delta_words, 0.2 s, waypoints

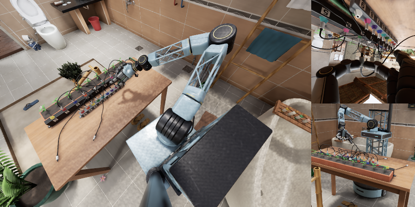R -322 625 626, -90 44 4, 1 9 -100, 6, tips 0 -19 159, 30 94 176, 0 10 159, -30 95 176. Base. Camera 831, 0 87 49, 100 0 0

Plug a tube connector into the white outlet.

R left 17 down 37 away 31 tipnear 2 cw 3 tipleft 5 close 6t500524482i500500500m500466471r500501499 B500500500
